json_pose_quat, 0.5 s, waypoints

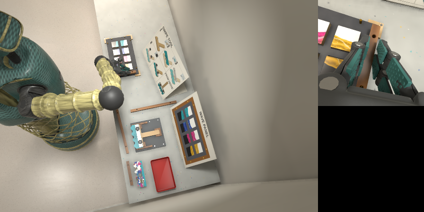R 618 6 64, 64 0 -77, -1 -100 -1, 17. Base. Camera 552 -790 1601, 14 30 -94, 97 -24 7
{"arm": {"position": [0.618, 0.006, 0.064], "rotation": [0.001, -0.941, 0.005, -0.339], "gripper": 0.017}, "base": [0.000, 0.000, 0.000]}

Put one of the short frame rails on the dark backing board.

{"arm": {"position": [0.617, 0.006, 0.051], "rotation": [0.001, -0.941, 0.006, -0.339], "gripper": 0.009}}
